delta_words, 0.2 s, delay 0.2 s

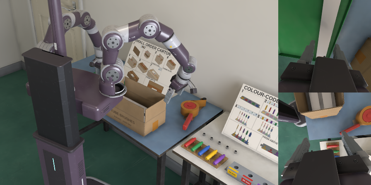R 175 982 1499, -27 93 23, 66 1 75, 94. L -235 1145 1964, -1 100 0, 73 1 -69, 55. Base. Camera 2014, 0 54 84, 100 0 0

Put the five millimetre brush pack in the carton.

R right 0 tipaway 0 L left 3 down 67 near 1 tipaway 0 open 6 B500500500
